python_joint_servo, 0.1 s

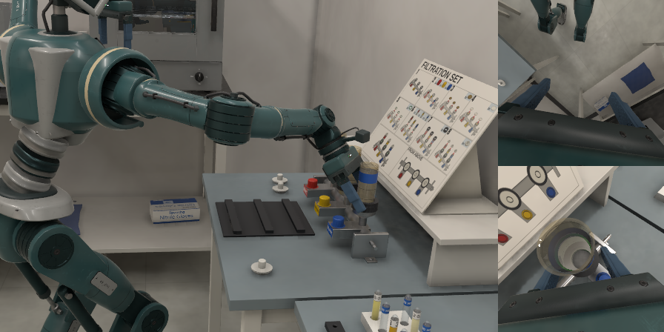R joints 56 91 -66 97 -129 76 88, 397 -651 871, 17 -59 -79, -96 -29 1, 72. L joints 145 49 -104 117 -46 100 -113, 308 185 1120, 0 0 -100, 0 100 0, 110. Torso joints 313. Base. Camera -724 -1324 1391, 69 64 -33, 69 -72 5
right.servo_j([0.982, 1.589, -1.159, 1.692, -2.258, 1.320, 1.530])
right.gripper.move(0.072)
left.servo_j([2.523, 0.851, -1.814, 2.033, -0.805, 1.739, -1.971])
left.gripper.move(0.110)
torso.move(0.313)
base.move(0.000, 0.000, 0.000)

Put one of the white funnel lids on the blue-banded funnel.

right.servo_j([0.982, 1.589, -1.158, 1.694, -2.256, 1.327, 1.534])
